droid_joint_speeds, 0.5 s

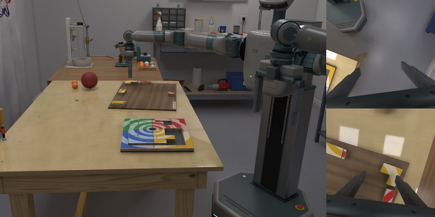R joints 82 89 -82 52 -90 91 -8, 366 -890 90, 0 2 -100, -48 -88 -1, 93. L joints 111 58 -94 91 101 -103 34, 603 425 259, 0 0 -100, 0 100 0, 128. Torso joints 594. Base. Camera 1484 1032 620, -56 -76 -33, -81 58 2

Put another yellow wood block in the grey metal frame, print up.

[0.30, -0.09, -0.48, -0.31, 0.14, -0.13, 0.03, 0.27, 0.01, 0.00, -0.01, 0.00, 0.00, 0.00, 0.00, 0.00, -0.001, 0.000, 0.000, 0.000]
